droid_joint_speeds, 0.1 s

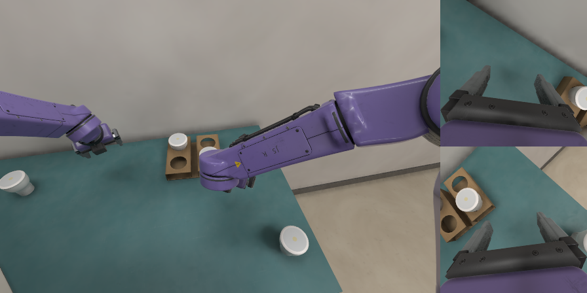R joints 135 4 51 115 72 72 102, 466 -38 146, 49 -21 -85, -38 -92 1, 94. L joints 148 22 -2 105 103 30 67, 575 402 149, 42 27 -87, 55 -84 1, 94. Torso joints 785. Base. Camera 130 1 640, 68 1 -73, 2 -100 0

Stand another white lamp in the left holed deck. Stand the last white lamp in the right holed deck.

[0.11, 0.12, 0.07, 0.30, 0.16, 0.31, 0.54, 0.00, 0.13, 0.16, -0.37, -0.02, -0.05, 0.02, 0.20, 0.00, 0.000, 0.000, 0.000, 0.00]
